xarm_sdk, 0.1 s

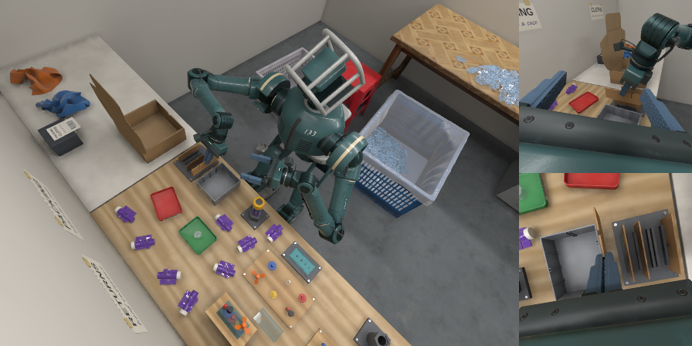R 447 -178 127, 42 0 -91, -1 -100 0, 2. L 401 12 277, 47 -88 -7, -84 -42 -34, 110. Base. Camera 784 319 1098, -41 -28 -87, -71 70 11
right.set_servo_cartesian([447.1, -178.4, 127.0, 179.9, -25.1, -0.2])
right.set_gripper_position(12)
left.set_servo_cartesian([401.2, 11.7, 276.8, -101.7, -69.7, -141.0])
left.set_gripper_position(850)
base.move(0.0, 0.0, 0.0)

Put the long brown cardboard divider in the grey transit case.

right.set_servo_cartesian([450.1, -126.5, 128.0, 179.9, -25.1, 0.3])
right.set_gripper_position(3)
left.set_servo_cartesian([401.2, 11.8, 276.8, -101.7, -69.7, -141.0])
base.move(-0.1, 0.1, 0.0)
